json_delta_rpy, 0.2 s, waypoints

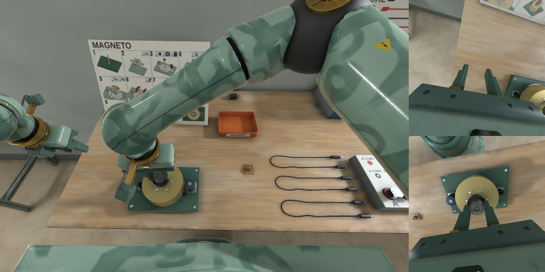R 305 122 117, 0 0 -100, -7 100 0, 30. L 387 378 120, 26 0 -96, 0 -100 0, 38. Base. Head 0 55. Camera 140 -1 538, 57 0 -82, 0 -100 0

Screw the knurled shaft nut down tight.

{"right": {"position": {"x": 0.4, "y": 2.0, "z": 2.6}, "rotation": {"roll": 0.5, "pitch": 0.1, "yaw": -15.5}, "grip": 0.38}, "left": {"position": {"x": 0.0, "y": 0.5, "z": -0.3}}}
